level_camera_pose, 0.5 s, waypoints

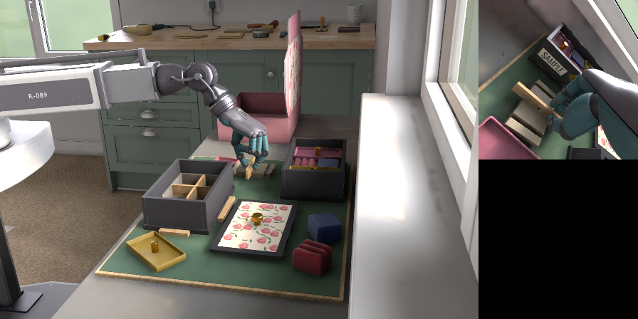R 7 455 1092, -3 99 -10, 96 0 -28, 12, tips 15 34 122, 24 61 123, 6 61 123, -8 31 78, -18 32 70. Base. Camera 502, -2 38 93, 100 4 0
R502614523497599490596500472012t500500500i500500500m500500500r500500500l500500500 B500500500

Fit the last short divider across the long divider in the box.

R502615523497599490596500472000t501506499i500491498m500493499l501500499
